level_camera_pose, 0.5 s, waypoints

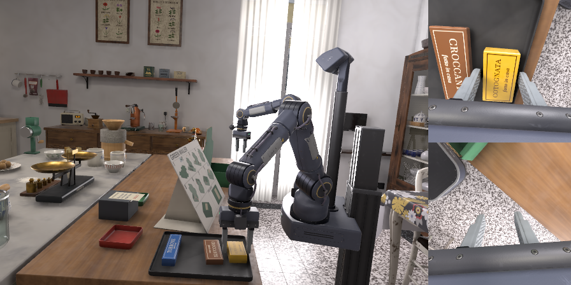R 182 315 1867, 0 100 0, -70 0 71, 45. L 90 435 844, 0 100 0, 100 0 6, 59. Base. Camera 463, 1 15 99, 100 -6 0
R545579717500600500430500571045 L523609461500600500600500506059 B500500500

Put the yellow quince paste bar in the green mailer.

R546579717500600499430500571045 L522609461500600500600500507051
